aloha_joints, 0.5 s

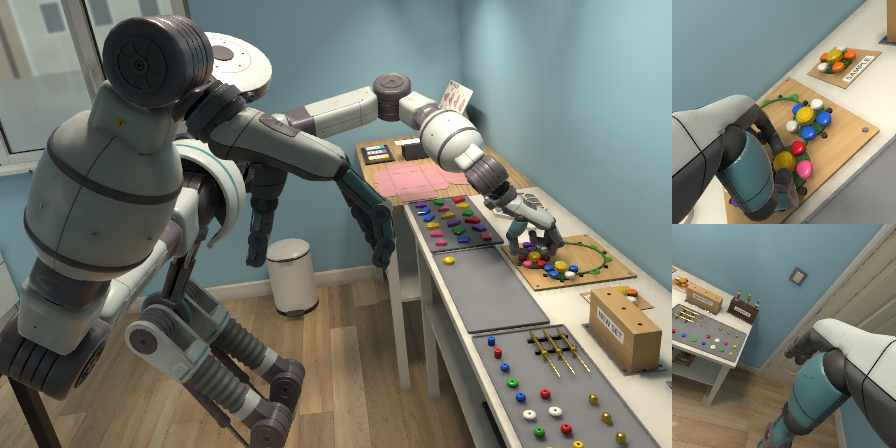R joints 16 82 65 97 87 -105 0, 475 -702 1300, 0 0 -100, 100 0 0, 119, tips 21 -14 152, 30 130 154, 6 130 155. L joints 130 32 -118 95 58 -53 76, 847 85 877, -1 2 -100, -100 5 1, 12, tips 24 -35 133, 26 -81 135, 9 -54 86. Torso joints 408. Camera 611 -1231 1546, -19 91 -37, 98 15 -13
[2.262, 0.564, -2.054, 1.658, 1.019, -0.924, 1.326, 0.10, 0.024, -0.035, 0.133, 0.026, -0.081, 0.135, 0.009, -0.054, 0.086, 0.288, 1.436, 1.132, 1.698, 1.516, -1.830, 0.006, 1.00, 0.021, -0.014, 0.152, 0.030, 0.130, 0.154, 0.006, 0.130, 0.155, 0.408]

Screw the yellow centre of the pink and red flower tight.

[2.272, 0.607, -2.097, 1.557, 1.484, -0.555, 0.415, 0.00, 0.024, -0.036, 0.132, 0.026, -0.077, 0.134, 0.009, -0.054, 0.085, 0.273, 1.436, 1.141, 1.699, 1.516, -1.827, 0.006, 1.00, 0.021, -0.014, 0.152, 0.030, 0.130, 0.154, 0.006, 0.130, 0.155, 0.409]
